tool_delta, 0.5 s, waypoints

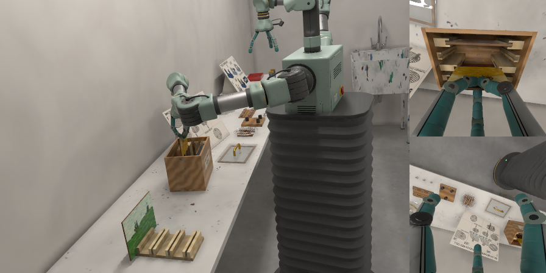R 282 299 2058, 0 100 0, -47 0 -88, 142, tips 0 -82 147, 71 41 147, -71 41 147. L -168 565 1624, -5 100 2, 38 3 -92, 0, tips 0 6 146, 6 -3 146, -10 -6 146. Base. Camera 786, -4 34 94, 99 13 0

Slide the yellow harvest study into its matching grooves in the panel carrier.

R500500500500500500500 L501501561500500500506t500485491i483510487m519512487 B500500500
